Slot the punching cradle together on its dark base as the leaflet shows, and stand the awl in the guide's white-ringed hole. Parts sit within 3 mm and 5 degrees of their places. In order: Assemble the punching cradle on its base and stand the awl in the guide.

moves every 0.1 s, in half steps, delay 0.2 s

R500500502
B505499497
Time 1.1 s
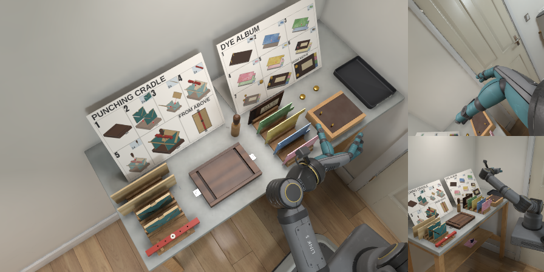C564 R574686343525513596596507474081t513490603i518589604m503590605e569713241

B517498488
B533496476
B547494465
R498502509 B555492459
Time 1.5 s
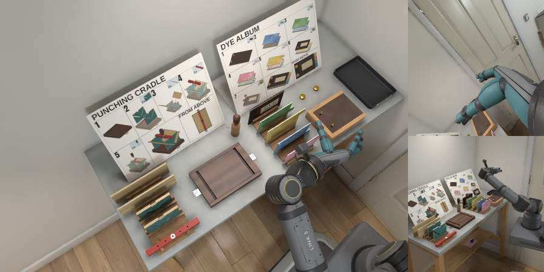C564 R573685349528513595596507471081t513490603i518589604m503590605e564713248

B557492457
B554492460
B544494467
B530496478
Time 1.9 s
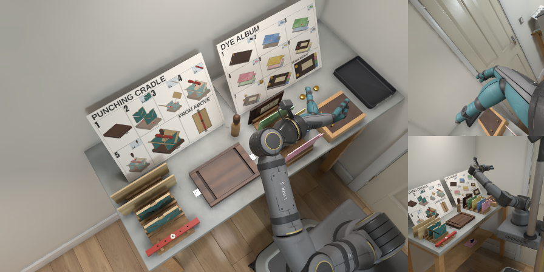C564 R571686375538513591592507460081t513490603i518589604m503590605e551713274

B513499490
hold
hold
hold
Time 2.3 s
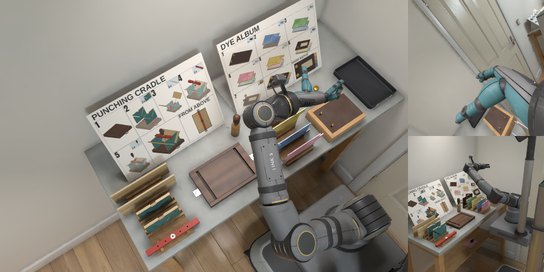C564 R571686383542513590590507457081t513490603i518589604m503590605e546713284

hold
hold
hold
R502498502
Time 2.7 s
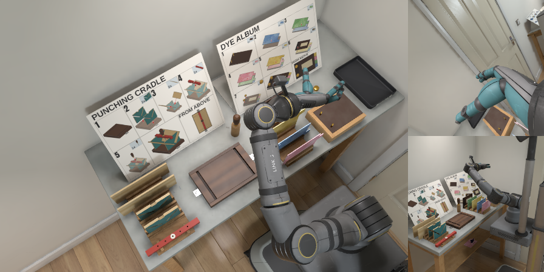C564 R571686383542513590590507457081t513490603i518589604m503590605e546713284

R502488502e500488500
R502470502e500472500
R501454504e500454500
R501448504e500446500
R501454504e500452500
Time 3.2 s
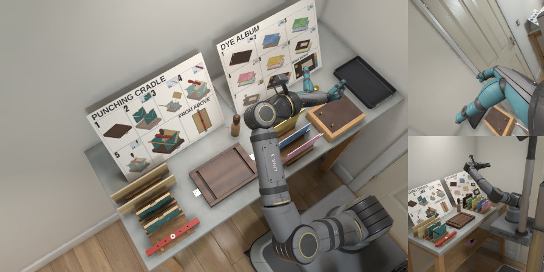C564 R571682383542513590590507457081t513490603i518589604m503590605e547709284

hold
R502486502
hold
R502498502
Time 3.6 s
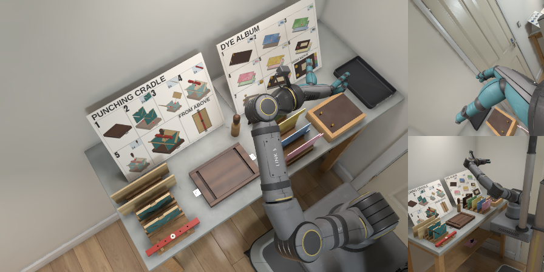C564 R571676383542513590590507457081t513490603i518589604m503590605e547703284

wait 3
R497502507496494501500
R490504512489484504500
R479510520479470506500e519474480
R464514527469454508500e529464472
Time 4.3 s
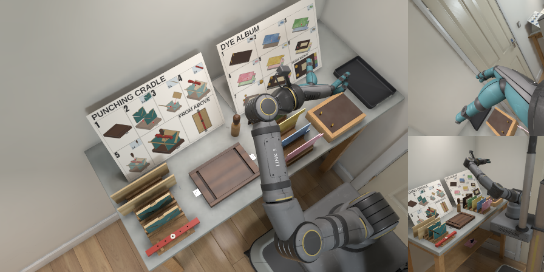C564 R570676383541514590591507458081t513490603i518589604m503590605e547703283

R447518532461436507500e540454466
R425522533455418509500e558442460
R402522529454402507500e572432462
R378522521456388504500e587424465
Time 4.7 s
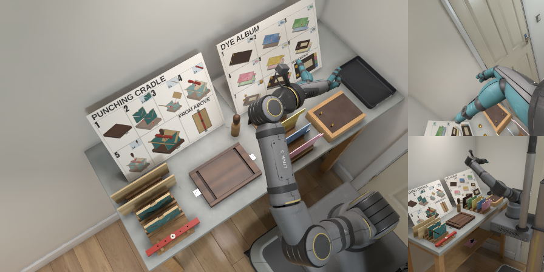C564 R563679387515531594598505482081t513490603i518589604m503590605e553696278

R359518507464376501500e599418475
R344512491474366501500e612416487
R336504472486364503500e619418504
R333498457499364506500e623420523
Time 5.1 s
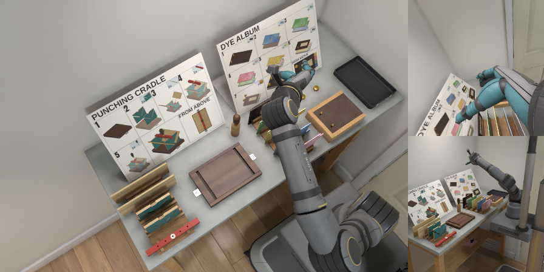C564 R541684389460552575591510541081t513490603i518589604m503590605e567683274

R336496442510372510500e618426545
R342502428519382515500e612434564
R350512419521396516500e597444583
R359526411521410516500e580454599
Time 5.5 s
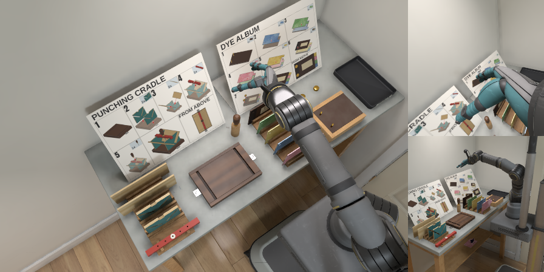C564 R513684380419552528539512591081t513490603i518589604m503590605e586671279

R368546405519424515500e558466611
R377568399518436509500e532476616
R386592395514448499500
R398614391514458489500
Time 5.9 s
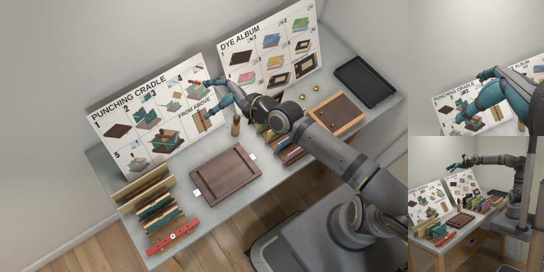C564 R490688364410543490489501599081t513490603i518589604m503590605e596665295

R412630389513464481500
R429640385511468473500e455516584
R448646386510472468500
R467642390511474463500
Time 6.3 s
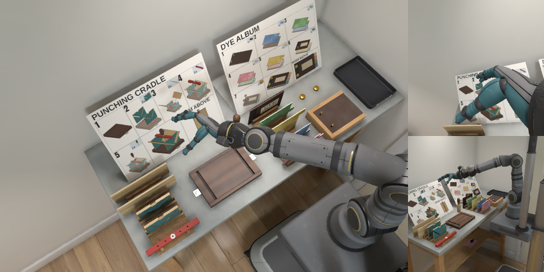C564 R474706346417549472466495594081t513490603i518589604m503590605e593665312

R483632399512476465500
R495612411510478468500
R503592428509482472500
R505566450506486478500
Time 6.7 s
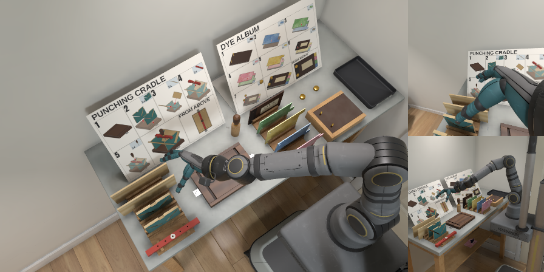C564 R468729328433566465452497588081t513490603i518589604m503590605e584669319

R505538471
R504516487
R504504497
hold
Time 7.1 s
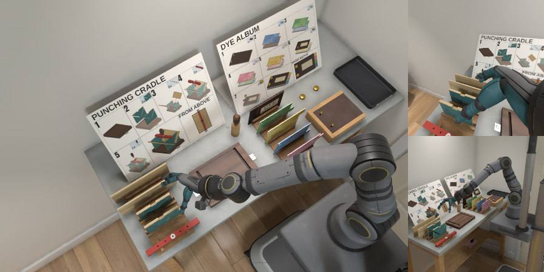C564 R469740319444574463445500584081t513490603i518589604m503590605e581670320

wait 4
R501498504
R503496506
hold
R503498504
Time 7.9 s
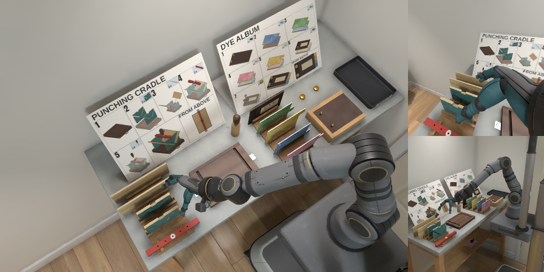C564 R469741319444574463445500584081t513490603i518589604m503590605e581670320

hold
hold
hold
R491514496502500500500t500505501i500495501m500495500
R482532489504500497500t500510501i500490501m500489500
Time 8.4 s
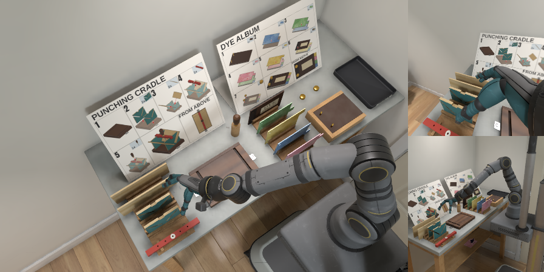C564 R470741319444574463445500584081t513490603i518589604m503590605e581670320

R475546484t500511501i500488501m500488500
R472552483503500495500t500513500i500488500m500488500
R472552483t500512500i500489500m500488500
R470554483503500495500t500512500i500489500m500488500
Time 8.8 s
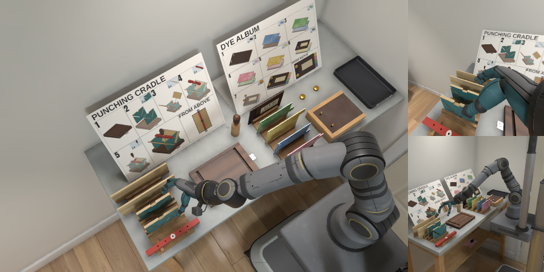C564 R466747317445576464445500584064t513501605i518577606m503578605e575674323

R472552483t500513500i500489500m500488500
R475546484503500495500t500512500i500488500m500488500
R484532489t500510500i500490500m500489500
Rt500503500i500494500m500495500
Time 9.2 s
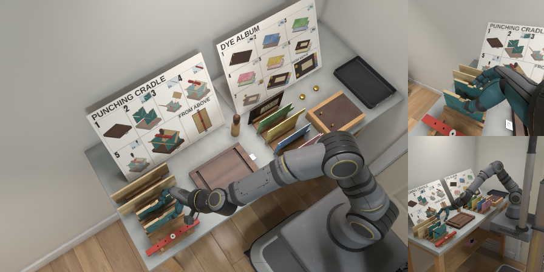C564 R461756314447578466445500584035t513515605i518563606m504563605e567680326

Rt500503500i500496500m500496500
Rt500502499i500497499
Rt501511498i500492498m500496499
Rt500501500i500499500m500499500
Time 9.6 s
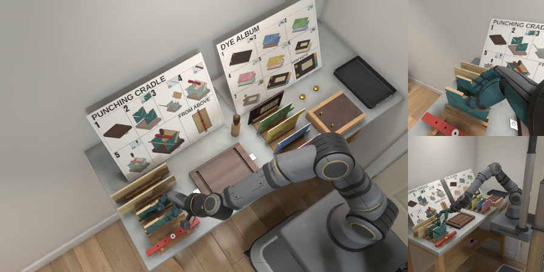C564 R460758313448578466445500584023t513520605i518556605m504557605e565681326

R500508500t500506499i500496499m500498499
R496524499t499497501i500504501m500501500
R491544496498500502500
R489556494t500497501
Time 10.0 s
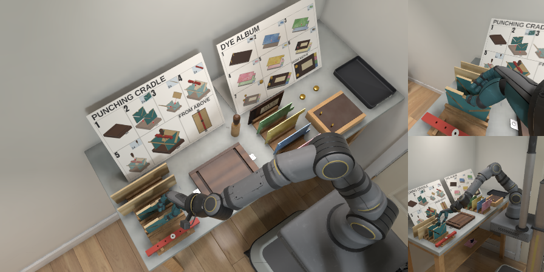C564 R460759313448578466445500584015t513526604i518552604m504555605e564682326

R488560492
R491556494
R493542495
R496524499
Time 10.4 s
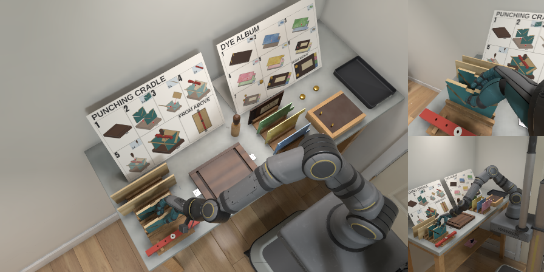C564 R458768312447578466445500584020t513523605i518556605m504556605e559688328

hold
hold
hold
Rt500504500i500497500m500498500
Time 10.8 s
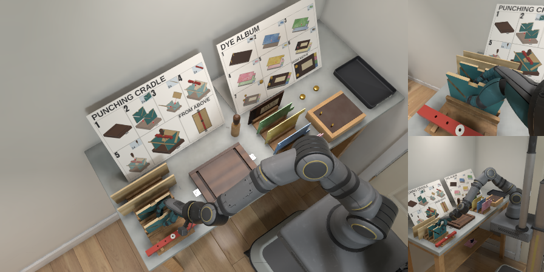C564 R457771311447577466445500584020t513523605i518556605m504556605e557690329

Rt500506500i500495500m500496500
Rt500506500i500495500
Rt500505500i500495500m500496500
Rt500505500i500495500m500496500
Rt500505500i500495500m500496500
Rt500505500i500494500m500496501
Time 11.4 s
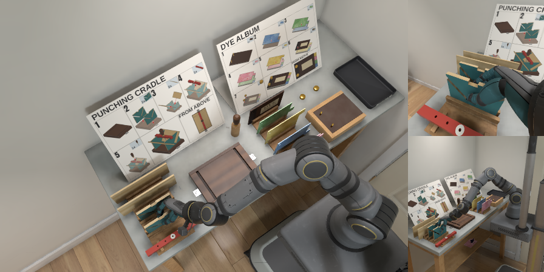C564 R457771311447577466445500584009t513529605i518550605m504551605e557690329

Rt500500499i500499499m500495500
Rt500505499i500497499m500500499
Rt501511496i499494497m500499498
Rt501516494i499491497m500498498
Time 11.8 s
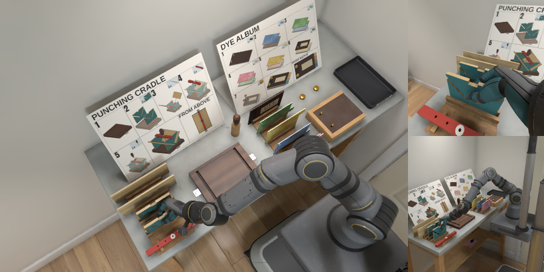C564 R457771311447577466445500584005t513529605i518548606m504547606e557690329

Rt501516494i499490496m500496498
hold
Rt501514495i500489496
hold
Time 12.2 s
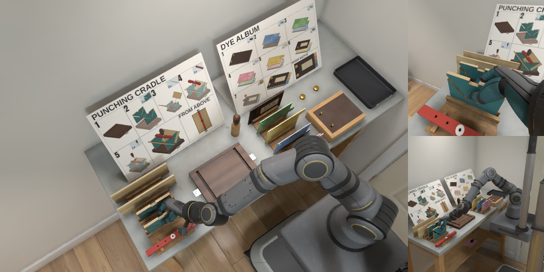C564 R457771311447577466445500584003t513532604i517548606m503549605e557690329

hold
R502470502
R507442503
R530420517e551444492
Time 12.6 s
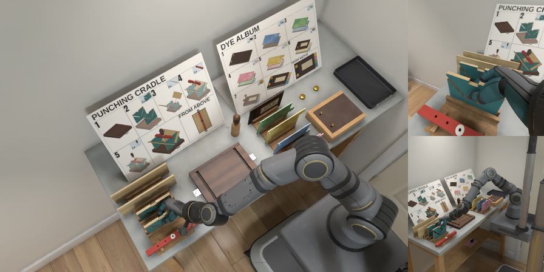C564 R457771311447577466445500584003t513532605i519547606m503548605e557690329

R559422532
R598444553
R625470568500504500500
R640492583500514498500
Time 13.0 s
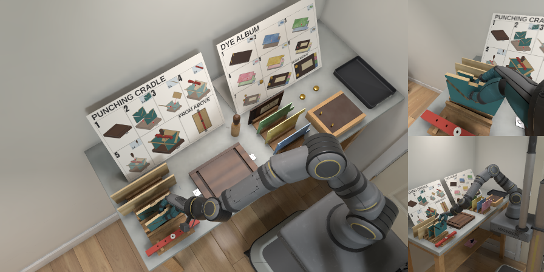C564 R462760314447577466445499584003t512532605i519547606m503549605e568680327

R640502591500530498500
R629508598498552498500
R613508601500572498500
R594508598500584500500e519486474
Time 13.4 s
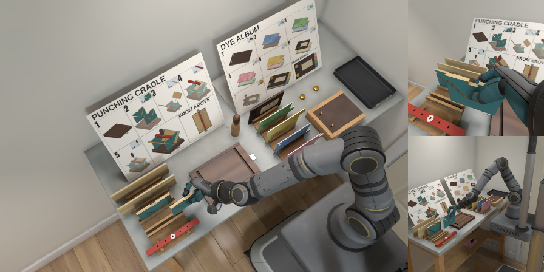C564 R483758327444577471453500588003t512532605i519547606m503549605e583670323

R580508591500590500500e500498492
R577510583500592498500e489506508
R577512575500592498500
R580514566500592498500t503514495
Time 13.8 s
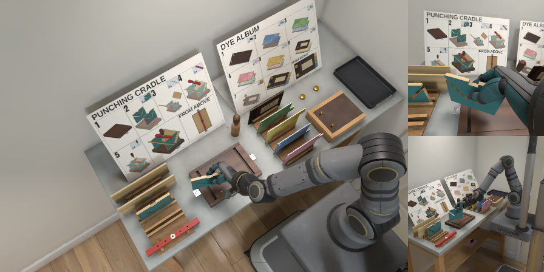C564 R498759344436577498497500600003t512532605i519547606m503549605e586669320

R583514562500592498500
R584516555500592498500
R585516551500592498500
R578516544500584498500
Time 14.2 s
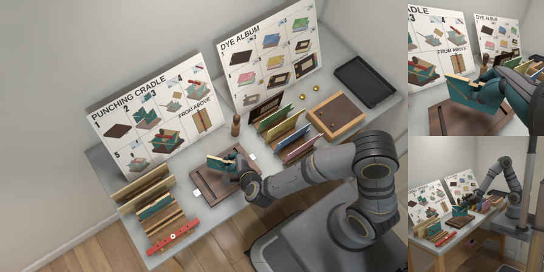C564 R511761355443577529546501589003t513532605i519547606m503549605e582671323

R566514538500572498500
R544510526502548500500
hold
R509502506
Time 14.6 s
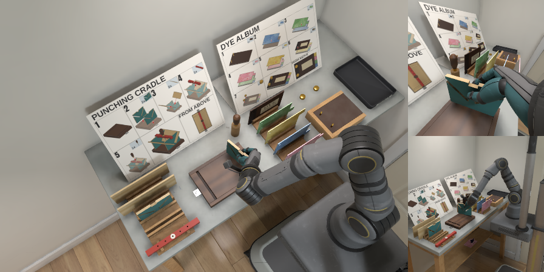C564 R524763363462578550580501560003t513532605i519547606m503549605e577674328

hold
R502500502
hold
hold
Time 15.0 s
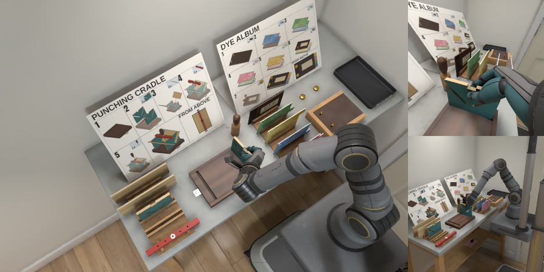C564 R526764364465577553584500554003t513532605i519547606m503548605e577675328

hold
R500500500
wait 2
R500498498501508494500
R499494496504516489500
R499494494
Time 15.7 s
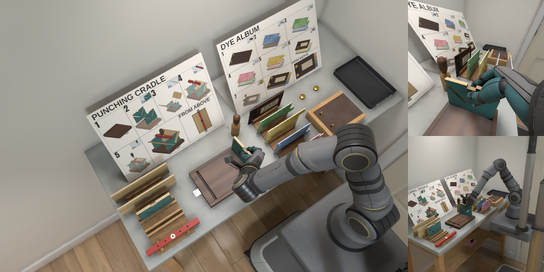C564 R526764364465577553584500554003t513532605i519547606m503548605e576675329

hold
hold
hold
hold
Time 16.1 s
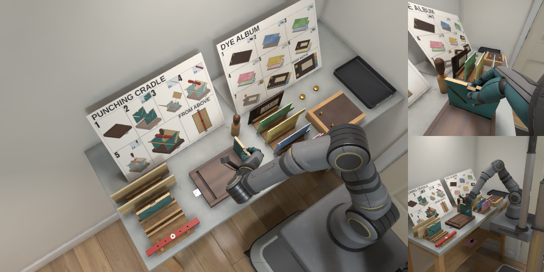C564 R526763363473578557587495548003t513532605i519547606m503548605e573677329

R501500504
R503502504499500504500
R503504504
R503508504
R500512502
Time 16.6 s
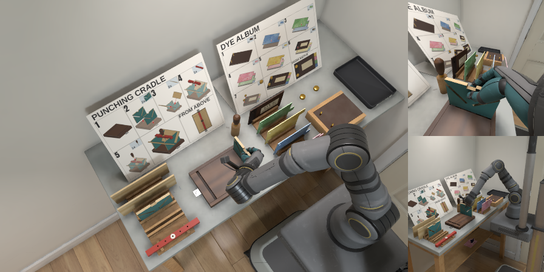C564 R526764364472577557588496548003t513532605i519547606m503548605e574677330

R500514502
R500514502
R502514502
R502512502
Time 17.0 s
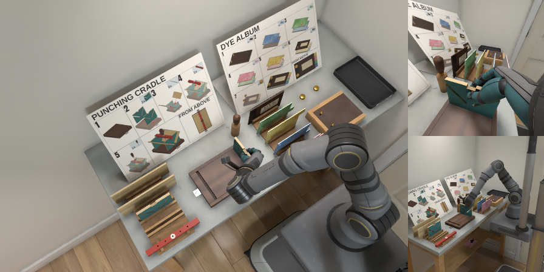C564 R526766364472577557588497548003t513532605i519547606m503548605e573678330

R502510502
hold
hold
R500502502
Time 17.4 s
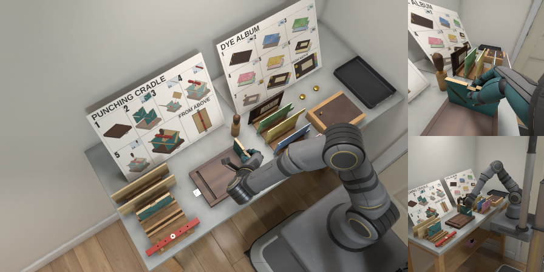C564 R526768364472577557588497548003t514532605i519547606m503548605e572679331

hold
R500500502
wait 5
Rt501514495m501495498
Rt500507498i499495498m500498499
Rt500499500i500501500m499500500
Rm499501500
Rt500498500i500502500m500502500
Rt500498500i500502500m500503500
Rt500497500i500503500m500504500
Rt500493499i500507499m500507500
Rm500505500
